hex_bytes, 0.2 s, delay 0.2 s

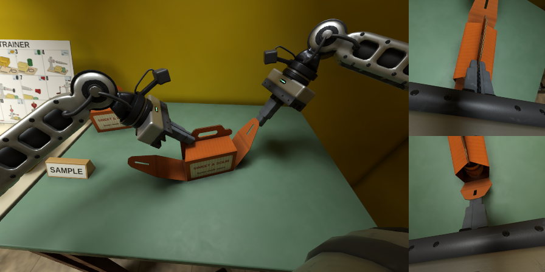R 148 258 349, -47 87 -13, -27 0 96, 0. L -39 270 295, 69 70 19, 27 0 -96, 3. Base. Head -24 42. Camera 1195, 0 67 74, 100 0 0

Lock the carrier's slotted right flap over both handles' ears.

8F87FC863800800800FFF800800800800800800FA1800800800800800
